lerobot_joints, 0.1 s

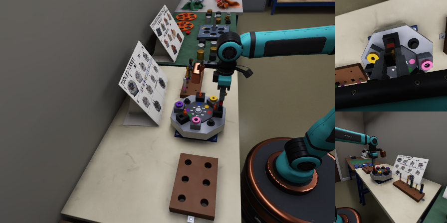R joints -1 -15 110 0 85 4, 497 8 998, 0 0 -100, 4 100 0, 17. Camera 557 710 1573, 19 -70 -69, -98 -19 -7
{"j1.pos": -1.1, "j2.pos": -15.5, "j3.pos": 110.4, "j4.pos": -0.1, "j5.pos": 85.1, "j6.pos": 3.7, "grip.pos": 15}

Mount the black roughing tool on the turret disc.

{"j1.pos": -1.1, "j2.pos": -15.5, "j3.pos": 111.1, "j4.pos": -0.1, "j5.pos": 84.3, "j6.pos": 3.7, "grip.pos": 6}
